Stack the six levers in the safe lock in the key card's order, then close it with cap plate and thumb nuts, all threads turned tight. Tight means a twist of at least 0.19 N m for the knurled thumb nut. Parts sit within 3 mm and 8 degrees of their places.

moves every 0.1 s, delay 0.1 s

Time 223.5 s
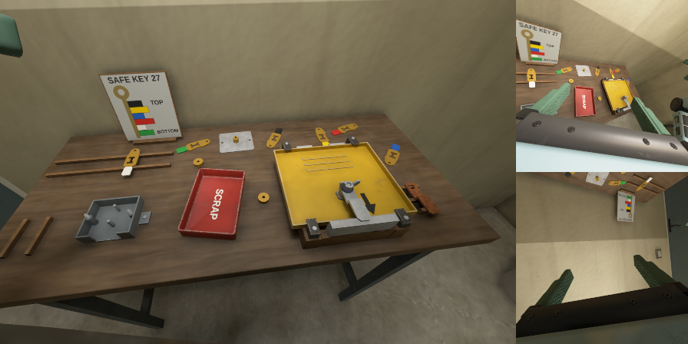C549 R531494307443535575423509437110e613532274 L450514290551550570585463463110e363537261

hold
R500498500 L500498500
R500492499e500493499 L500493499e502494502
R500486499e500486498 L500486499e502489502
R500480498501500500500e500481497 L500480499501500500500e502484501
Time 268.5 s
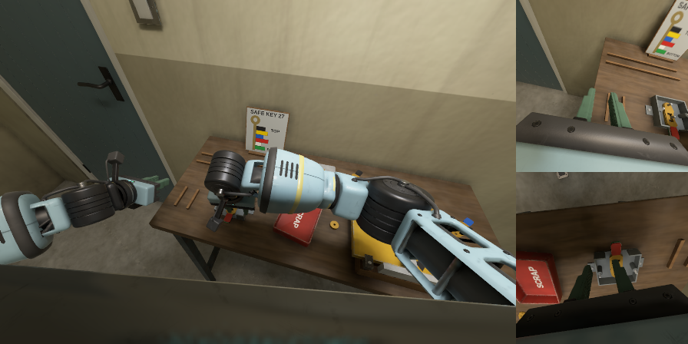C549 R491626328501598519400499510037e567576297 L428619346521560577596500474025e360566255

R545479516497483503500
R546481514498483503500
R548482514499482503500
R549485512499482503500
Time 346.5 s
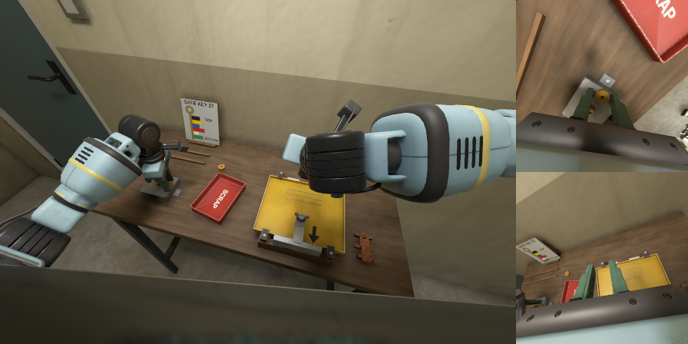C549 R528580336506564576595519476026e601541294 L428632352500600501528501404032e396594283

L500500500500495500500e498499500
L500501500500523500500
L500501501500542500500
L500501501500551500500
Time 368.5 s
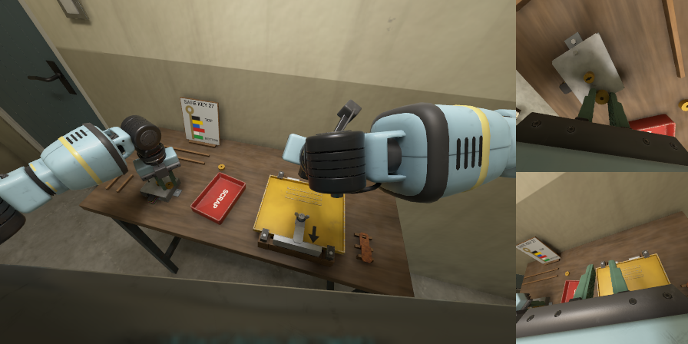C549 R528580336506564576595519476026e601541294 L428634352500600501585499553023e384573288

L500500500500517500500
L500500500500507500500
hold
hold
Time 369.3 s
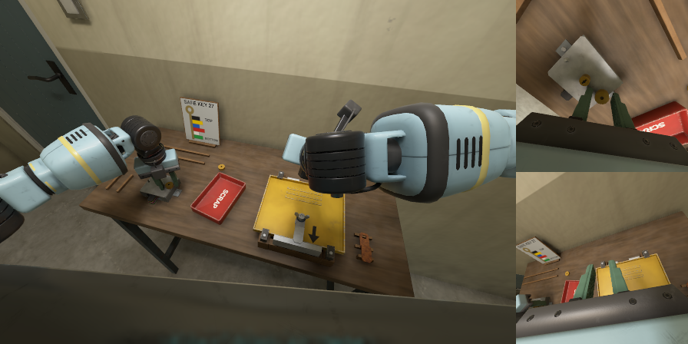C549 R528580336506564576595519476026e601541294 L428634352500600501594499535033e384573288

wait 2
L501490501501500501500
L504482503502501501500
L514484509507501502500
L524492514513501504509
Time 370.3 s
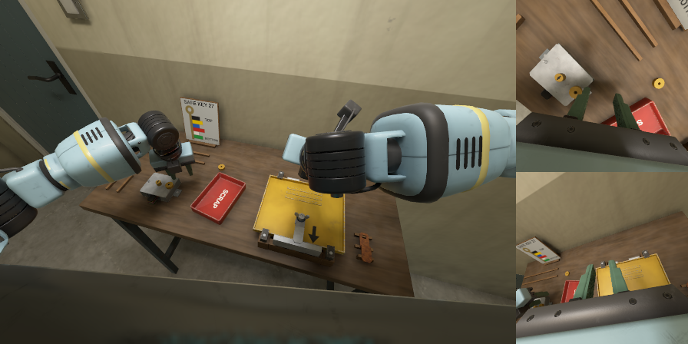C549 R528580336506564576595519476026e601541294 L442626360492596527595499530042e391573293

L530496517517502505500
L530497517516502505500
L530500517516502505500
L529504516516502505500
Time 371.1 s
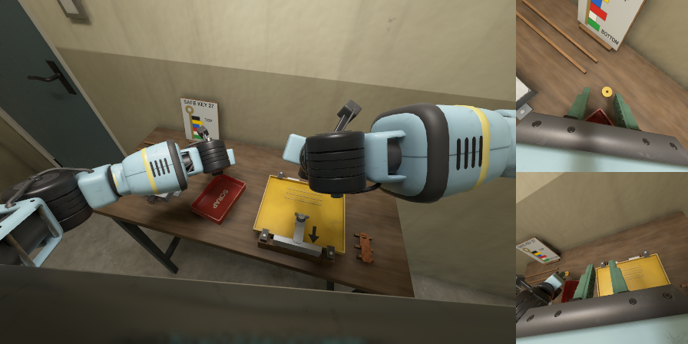C549 R528580336506564576595519476026e601541294 L466628373483573566597500525042e409579300

L504504502
L501501501501500500500
hold
hold
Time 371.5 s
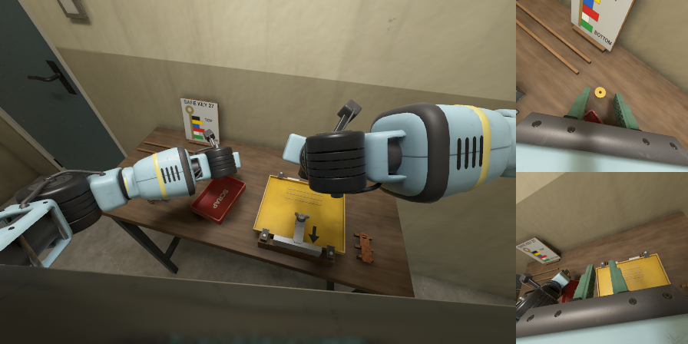C549 R528580336506564576595519476026e601541294 L468629374483571569597500524042e410580300

L498507506500500500494
L496515512
L496518512
L497516509
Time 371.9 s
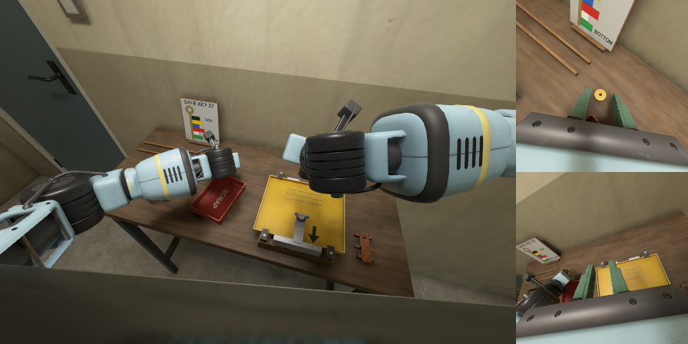C549 R528580336506564576595519476026e601541294 L467633378483571569597500524036e412582300

L498513506
L499510504
L500505502
hold
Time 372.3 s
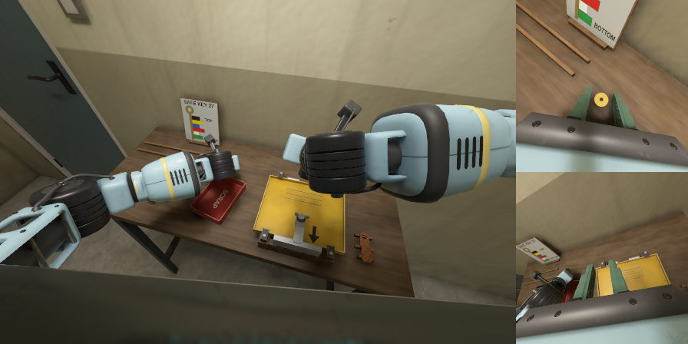C549 R528580336506564576595519476026e601541294 L466639380483571569597500524036e413583300

L500500500
L500500500500500500463
hold
hold
hold
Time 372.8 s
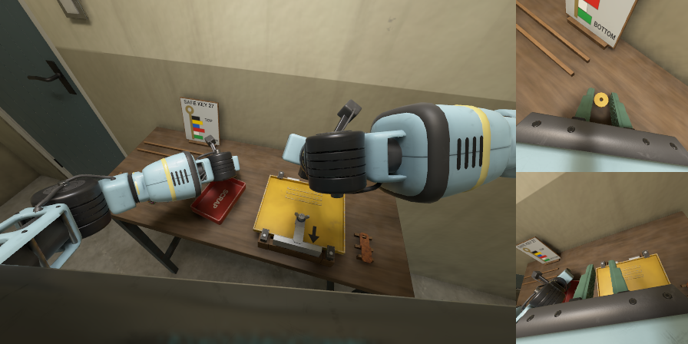C549 R528580336506564576595519476026e601541294 L466639380483571569597500524024e413583300

hold
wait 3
L500492500
L500483500
L499477500
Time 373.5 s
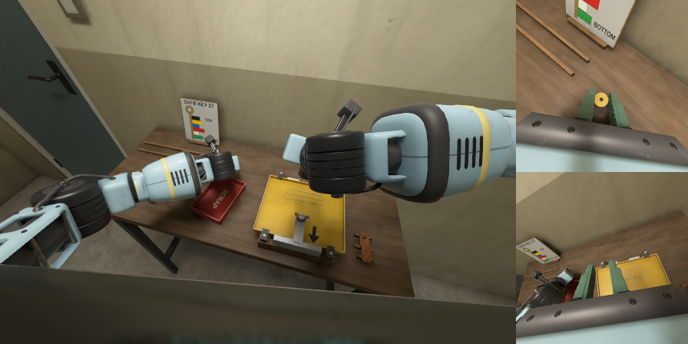C549 R528580336506564576595519476026e601541294 L466636380483570569597500524023e412582300

L500476500
L500480500
L500487500
L500494500
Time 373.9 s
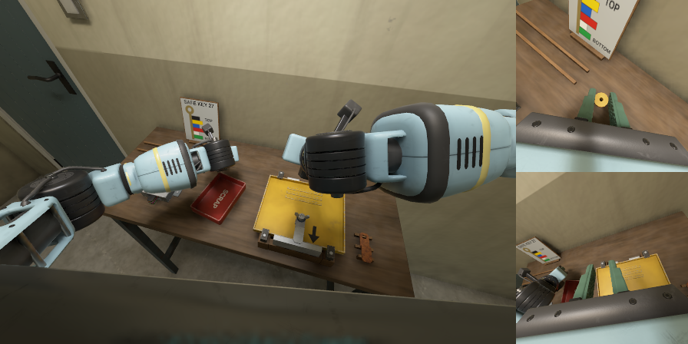C549 R528580336506564576595519476026e601541294 L466627380483571569597500524023e411578301

hold
hold
L490499495
L479497489
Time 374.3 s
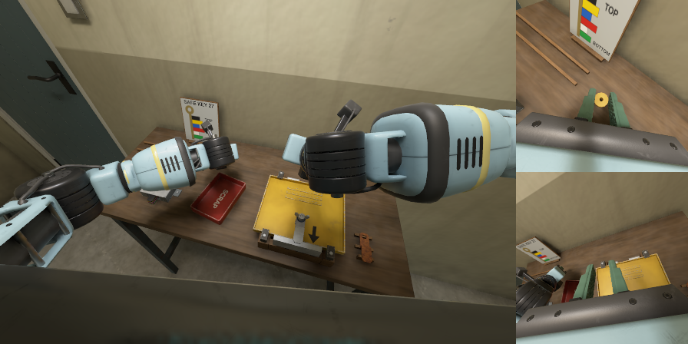C549 R528580336506564576595519476026e601541294 L466626380483571569597500524023e409578301

L466496482
L458495477
L454494475
L453493475
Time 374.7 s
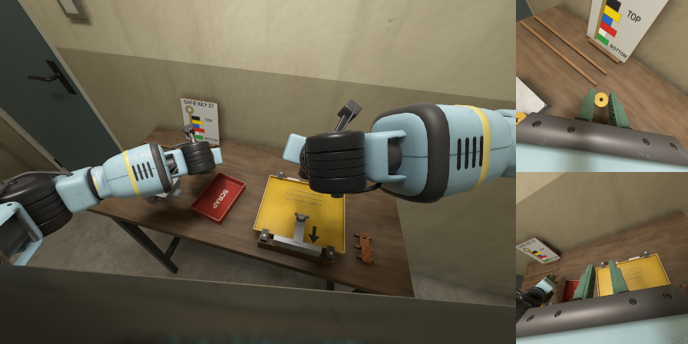C549 R528580336506564576595519476026e601541294 L450624372483570569597500524023e391576292

L453494475
L453495475
L453496476
L454499476
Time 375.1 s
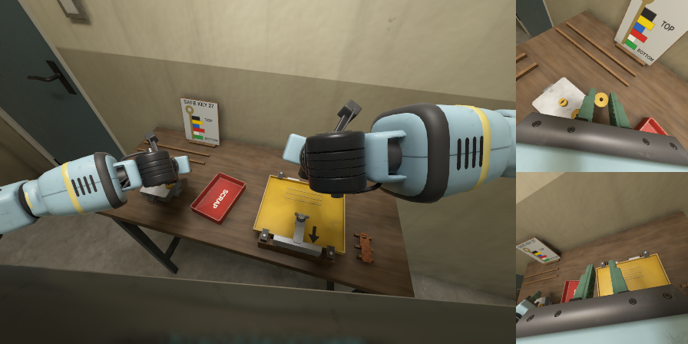C549 R528580336506564576595519476026e601541294 L429621361483570569597500524023e373570278

L460505479
L468511483
L478511488
L486509493
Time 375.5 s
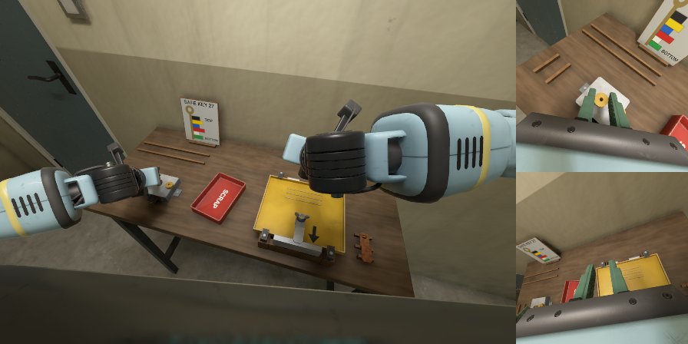C549 R528580336506564576595519476026e601541294 L413624352483571569597500524023e364565266

L494504497
L498502499
hold
L500500500
L500500501
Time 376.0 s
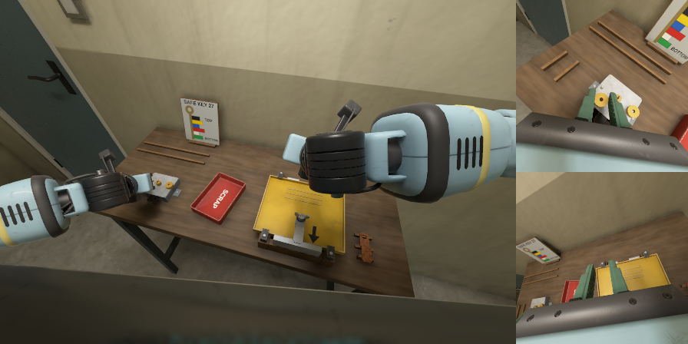C549 R528580336506564576595519476026e601541294 L410626351483571569597500524023e363565264

L498500507
L497501513
L496501516499500500500
L496502517
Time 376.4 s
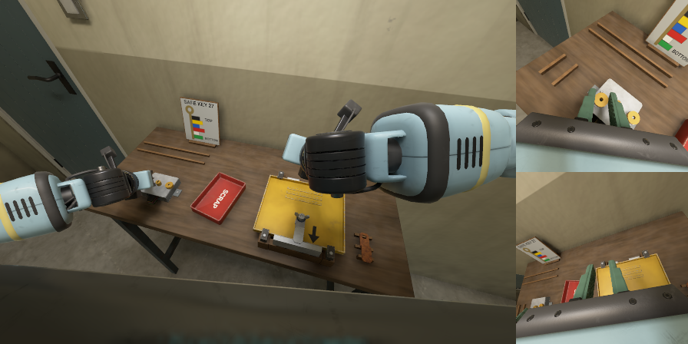C549 R528580336506564576595519476026e601541294 L409627355483571568597500524023e365565266

L498503513
L499504506
L499503502
hold
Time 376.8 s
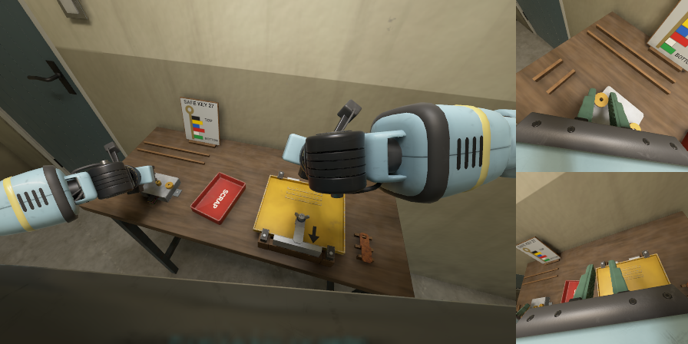C549 R528580336506564576595519476026e601541294 L408628359483571568597500524023e366566268

hold
hold
L501502500500501500500
L501503500
L500504500
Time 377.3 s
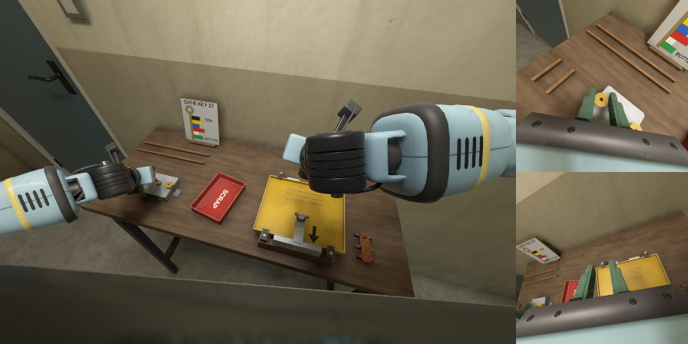C549 R528580336506564576595519476026e601541294 L408629359483571568597500523023e366567268

L500504500e500498502
L500504500
L500503500
hold
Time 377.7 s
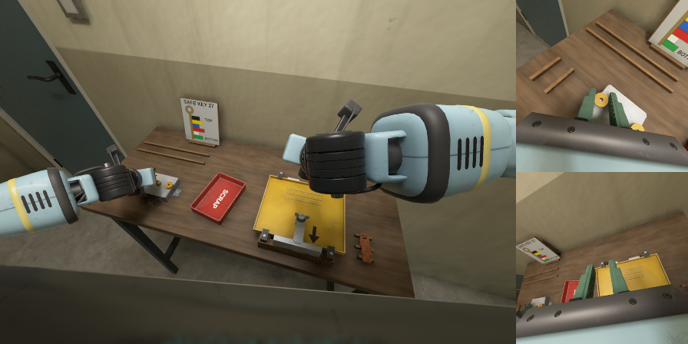C549 R528580336506564576595519476026e601541294 L408630359483571568597500523023e366566269

hold
hold
L500500500500500500512
hold
hold
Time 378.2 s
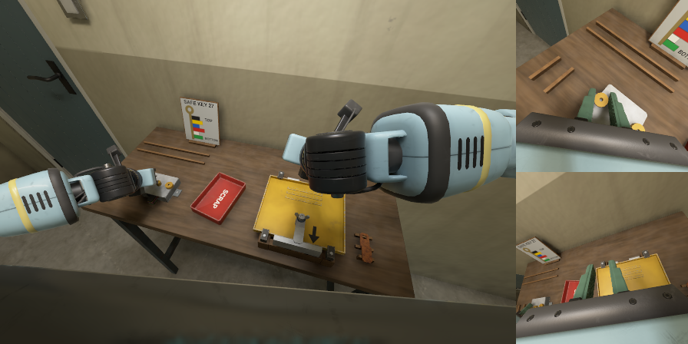C549 R528580336506564576595519476026e601541294 L408630359483571568597500524035e366566269

hold
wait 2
L500497500497500499500
L500493499493500498500
L500493499488500497500
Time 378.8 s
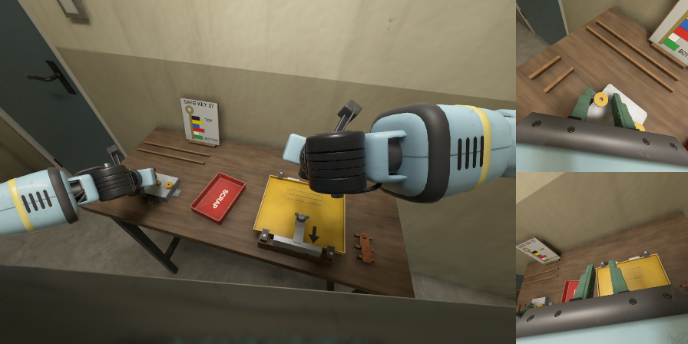C549 R528580336506564576595519476026e601541294 L408630359484573566597500524035e366565269

L500497499484500496500
L501498500482500496500
L500499499482500496500
L501500498482501495500
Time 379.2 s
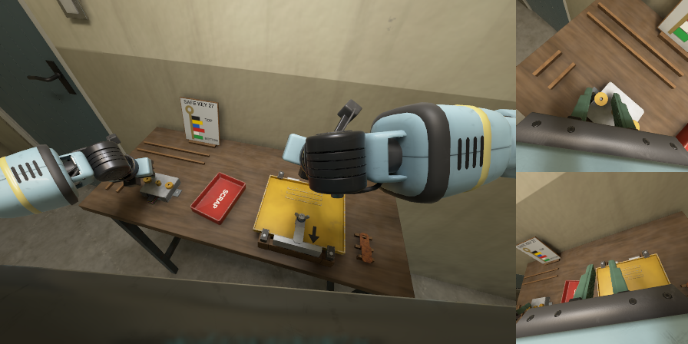C549 R528580336506564576595519476026e601541294 L408628359488588546597500524035e368563274

L501502498481500495500
L501502498481500496500
L501501498482500496500
L501501498484500496500
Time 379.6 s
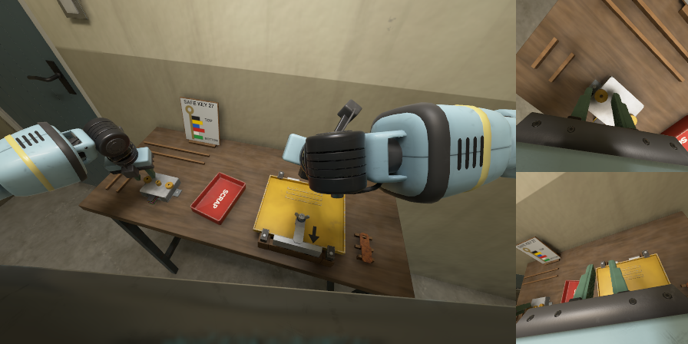C549 R528580336506564576595519476026e601541294 L408629358495598520597500523035e374562281

L501501498487500496500
L500501498491500497500
L500500499494500499500
hold
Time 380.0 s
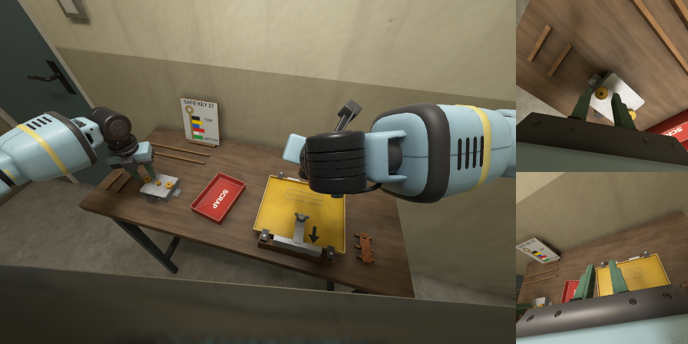C549 R528580336506564576595519476026e601541294 L408629357500600502597499523035e378563286

L500500500499500500500
hold
hold
L500500500500485500500
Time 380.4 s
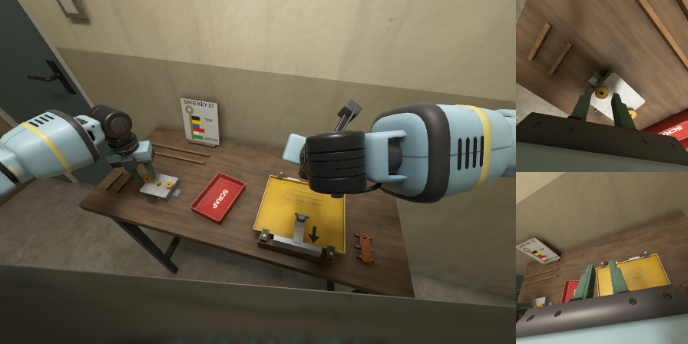C549 R528580336506564576595519476026e601541294 L409629357500600500597500523035e378563286

L500500500500470500500
L500500500500460501500e501499500
L500500500500453501500
L500500501500450500500
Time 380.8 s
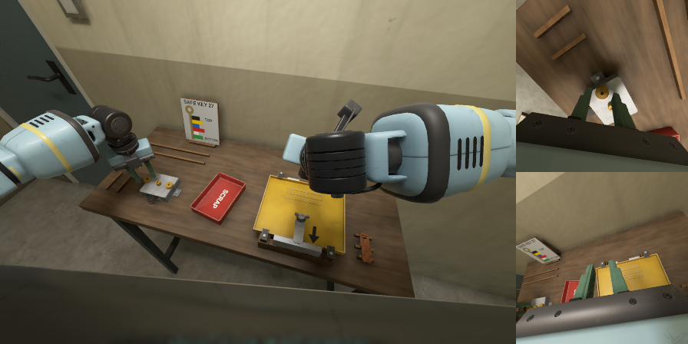C549 R528580336506564576595519476026e601541294 L409629357500600500576500565035e379563286

L500501500500450500500
L500500500500450500500
L500500500500450500500e500500500
L500500500500450500500
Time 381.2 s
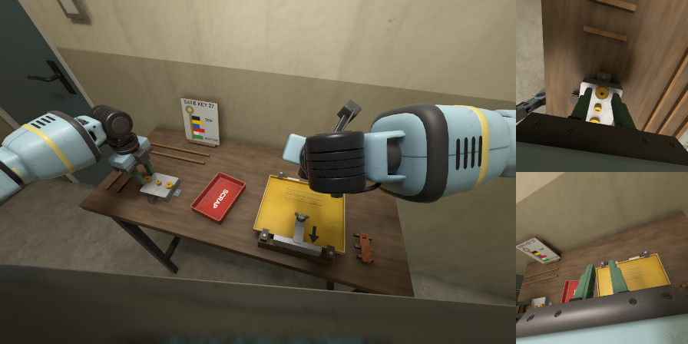C549 R528580336506564576595519476026e601541294 L409629357500600500509500600035e379565286

L500499500500450500500
L500500499499450500500
L500501500500450500500
L500500500500450501500e500501500
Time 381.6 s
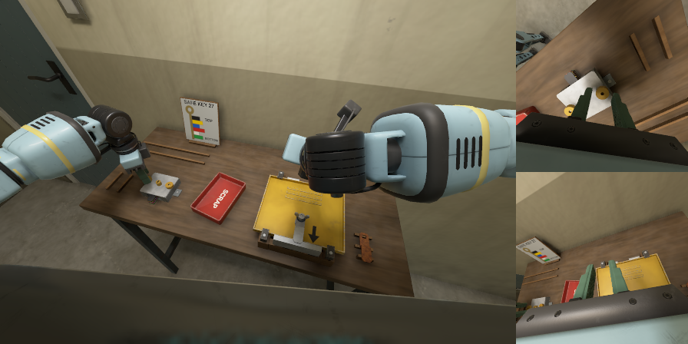C549 R528580336506564576595519476026e601541294 L408629357501600500438501578035e379566286

L501500500500450500500
L500500500500450500500
L500500500500450500500
L500500500500450500500e500501500
